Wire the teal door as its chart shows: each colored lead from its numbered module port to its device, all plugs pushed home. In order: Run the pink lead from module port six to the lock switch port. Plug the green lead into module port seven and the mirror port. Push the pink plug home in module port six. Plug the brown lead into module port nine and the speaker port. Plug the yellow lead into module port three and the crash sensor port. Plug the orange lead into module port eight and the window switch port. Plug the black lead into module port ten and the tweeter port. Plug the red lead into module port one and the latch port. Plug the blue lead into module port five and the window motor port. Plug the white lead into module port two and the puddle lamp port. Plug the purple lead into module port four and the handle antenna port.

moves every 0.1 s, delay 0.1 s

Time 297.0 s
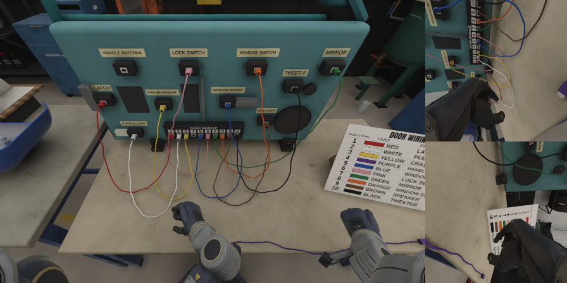C549 R625649285570571501498501600014t515526624i515567625m506544574r490540566l479539559e595590183 L474649289429571502498501400014t515474625i515433626m506457574r490460566l479461559e464623200 E500548

R571510495500501500500e494512503 L512511487499498500500
R571511496e506509510 L510511487
R568511498501500499500e516505515 L507511487500499499500
R564511499e523499519 L504511488
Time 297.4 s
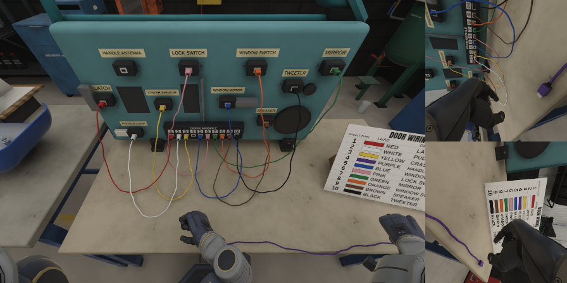C549 R656653283570571500500500600014t515526624i515567625m506544574r490540566l479539559e597593187 L479654283429571500500500400014t515474625i515433626m506457574r490460566l479461559e464622198 E500548

R550508500e522496518 L502509491
R534505501e517495514 L501506494
R517503502e510498509 L500503496
hold
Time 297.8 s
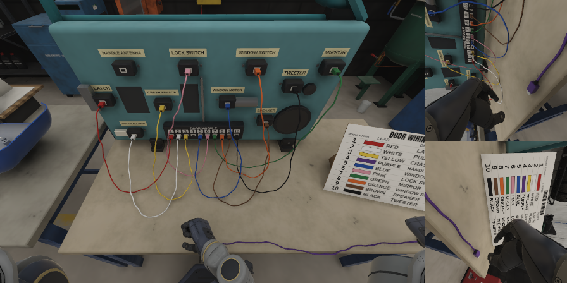C549 R673656283571571501499500600014t515526624i515567625m506544574r490540566l479539559e604591192 L480657280430571500501501400014t515474625i515433626m506457574r490460566l479461559e462622197 E500548

R499500501
hold
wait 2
R498500500
R497500501 L498501501
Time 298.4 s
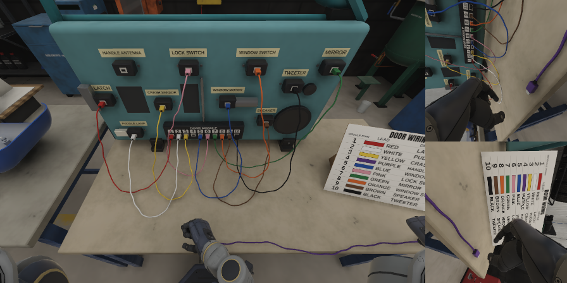C549 R673656283571571501499500600014t515526624i515567625m506544574r490540566l479539559e604591193 L480657280430571500501500400014t515474625i515433626m506457574r490460566l479461559e462621197 E500548

R497500501
hold
hold
B500499500
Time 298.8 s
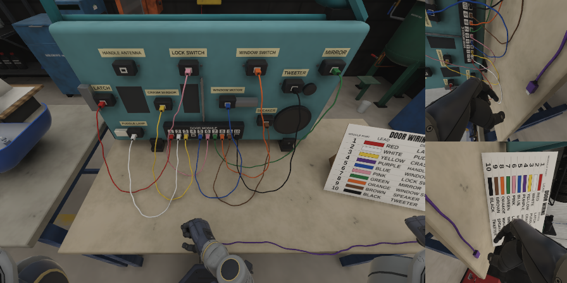C549 R673656283571571501499500600014t515526624i515567625m506544574r490540566l479539559e604592193 L480657280430571500501500400014t515474625i515433626m506457574r490460566l479461559e462622197 E500548

B500491500
B500478501
B500466501
B501462501
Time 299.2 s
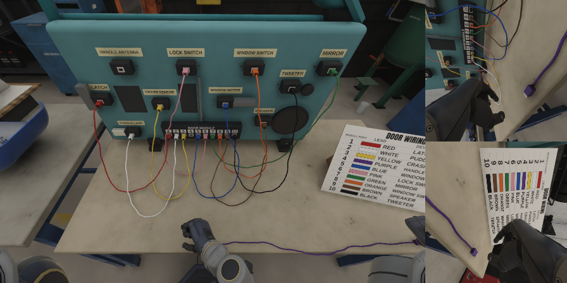C549 R674656283571570501499500600014t515526624i515567625m506544574r490540566l479539559e606592193 L481657280430571500501500400014t515474625i515433626m506457574r490460566l479461559e464622197 E500548

B501468501
B500482501
hold
hold
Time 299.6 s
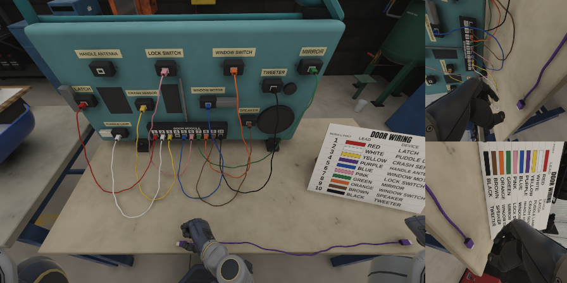C549 R671657283570571501499500600014t515526624i515567625m506544574r490540566l479539559e601592192 L478657280429571500501500400014t515474625i515433626m506457574r490460566l479461559e460622196 E500548

hold
hold
hold
hold
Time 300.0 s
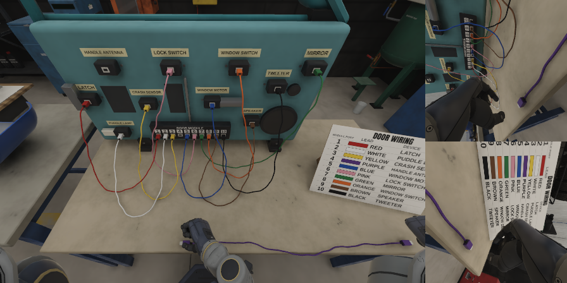C549 R673657283571571501499500600014t515526624i515567625m506544574r490540566l479539559e604592193 L480657280429571500501500400014t515474625i515433626m506457574r490460566l479461559e462622197 E500548

hold
hold
hold
R499502500 L499502500
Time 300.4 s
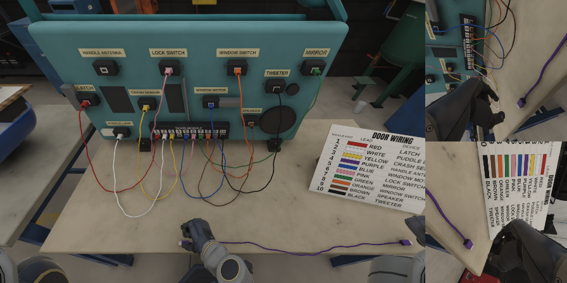C549 R673656283571571501499500600014t515526624i515567625m506544574r490540566l479539559e604592193 L480657280430571500501500400014t515474625i515433626m506457574r490460566l479461559e463622197 E500548

R498513498500499500500 L500513500500499500500
R496525496500498500500 L499525499
R496530496 L498530499500499500500
R496529497500499500500 L498529500
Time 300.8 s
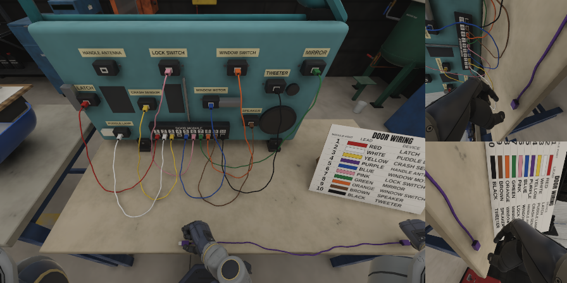C549 R672666282571571502497500600014t515526624i515567625m506544574r490540566l479539559e602596194 L479666280429571499502500400014t515474625i515433626m506457574r490460566l479461559e461623198 E500548

R496524498500499500500 L499524500
R498517499t500504500i500497500 L499517500500499500500t500495500i500505500
R499509500i500496500 L500510499t500494500i500506500
R499504500t500504500i500496500 L500505499t500494500i500506500
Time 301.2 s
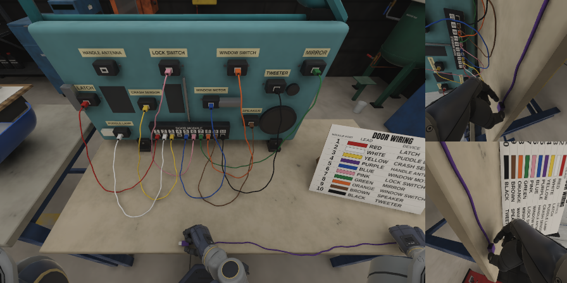C549 R671674282571571502496500600010t515529624i515565625m506544574r490540566l479539559e601600196 L479674280429571498503500400008t515470625i515436626m506457574r490460566l479461559e461624200 E500548

Rt500504500i500496500 Lt500495500i501506500
Ri500496500 Lt500495500i501506500
Rt500503500i500496500 Lt501494498i501507498
Rt500502499i500497499 Lt501488496i502513495m500500497r500500498l501499498
